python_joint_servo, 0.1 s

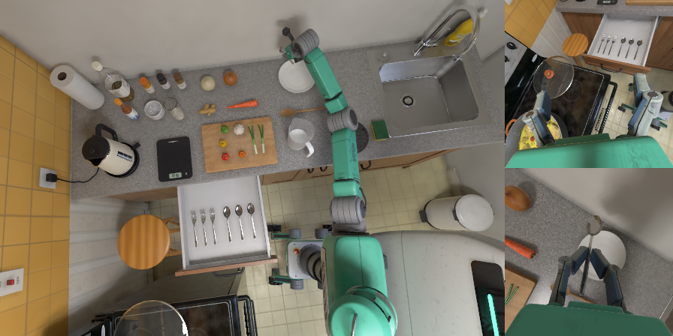R joints 145 102 81 61 48 96 -168, 210 -984 369, 19 -40 -89, -90 -43 0, 7. L joints 151 71 66 124 120 60 1, 414 258 540, 49 -56 -67, -79 -61 -7, 116. Torso joints 350. Base. Camera 351 -251 1398, 2 -20 -98, -100 0 -2
right.servo_j([2.535, 1.779, 1.413, 1.066, 0.844, 1.680, -2.928])
right.gripper.move(0.007)
left.servo_j([2.635, 1.237, 1.160, 2.161, 2.097, 1.044, 0.022])
left.gripper.move(0.116)
torso.move(0.350)
base.move(0.000, 0.000, 0.000)

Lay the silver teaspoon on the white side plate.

right.servo_j([2.534, 1.890, 1.433, 1.137, 0.797, 1.578, -2.958])
right.gripper.move(0.000)
